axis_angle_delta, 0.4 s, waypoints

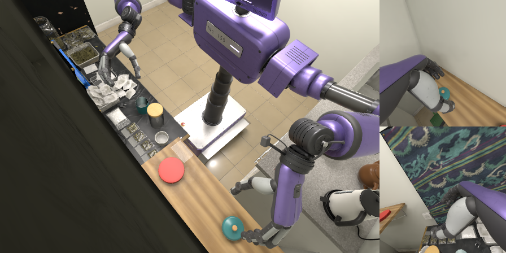R 655 -206 403, 24 79 -56, 97 -25 6, 115, tips 27 12 218, 37 153 219, 7 155 219, -22 155 213, -48 158 190. L 703 637 540, 43 -26 -87, -50 -87 2, 116, tips 27 -13 218, 37 -154 219, 7 -156 219, -22 -156 213, -48 -160 190. Camera 911 526 1290, -34 -30 -89, -75 66 6

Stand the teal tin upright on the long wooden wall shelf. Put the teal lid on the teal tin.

right position: -5.0 -4.1 -15.6; rotation: -0.41 0.07 0.91 1.3; gripper: 11.8; thumb: 0.0 -0.3 0.0; index: 0.0 0.1 0.0; middle: 0.0 -0.1 0.0; ring: 0.0 0.0 0.0; little: 0.0 0.0 0.0
left position: 1.8 2.4 -5.4; rotation: 0.56 0.58 -0.60 22.5; gripper: 12.0; thumb: 0.0 0.4 0.0; index: 0.0 -0.1 0.0; middle: 0.0 0.1 0.0; ring: 0.0 0.0 0.0; little: 0.0 0.1 0.1
